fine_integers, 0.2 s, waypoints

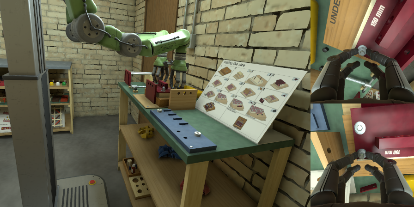R 578 -83 948, -1 0 -100, 4 100 0, 15, tips 18 -16 147, 18 15 147, -18 13 146, -18 -12 147. L 553 93 948, 0 0 -100, -91 -41 0, 15, tips 18 15 147, 18 -16 147, -18 -13 147, -18 13 147. Base. Camera 92 -975 1153, 37 88 -29, 93 -36 8
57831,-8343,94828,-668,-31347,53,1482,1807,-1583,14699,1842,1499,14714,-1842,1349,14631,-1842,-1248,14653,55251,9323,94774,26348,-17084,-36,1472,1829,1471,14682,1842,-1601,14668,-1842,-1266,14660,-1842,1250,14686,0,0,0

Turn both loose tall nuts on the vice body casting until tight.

57745,-8709,94846,-4481,-31019,43,0,1807,317,13799,1842,-801,13514,-1842,-751,13531,-1842,952,13453,55669,9403,94799,24118,-20208,38,0,1829,171,14082,1842,399,13768,-1842,534,13760,-1842,-650,13786,2,10,2
